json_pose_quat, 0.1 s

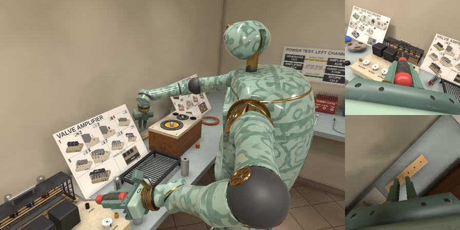R 621 -350 90, 19 -20 -96, -76 -65 -1, 17. L 418 393 230, 95 -1 -30, -1 -100 1, 29. Base. Camera 99 880 735, 24 -89 -40, -96 -26 0
{"right": {"position": [0.621, -0.350, 0.090], "rotation": [0.053, 0.900, -0.412, 0.131], "gripper": 0.017}, "left": {"position": [0.418, 0.393, 0.230], "rotation": [0.008, 0.805, 0.000, 0.593], "gripper": 0.029}, "base": [0.000, 0.000, 0.000]}

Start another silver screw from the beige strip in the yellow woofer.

{"right": {"position": [0.627, -0.348, 0.070], "rotation": [0.053, 0.900, -0.412, 0.132]}, "left": {"position": [0.418, 0.394, 0.230], "gripper": 0.000}}
